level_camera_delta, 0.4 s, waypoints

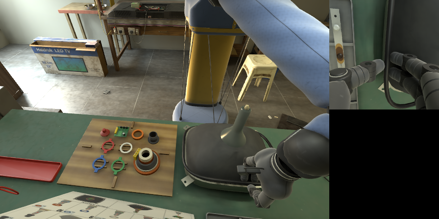R 251 512 200, 3 98 18, 11 -18 98, 7, tips 0 -11 175, 15 19 179, -15 19 179. Base. Camera 625, -1 70 71, 100 1 0

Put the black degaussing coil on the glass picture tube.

R499501499500500501506t500493501i500499499m500499499 B500500500
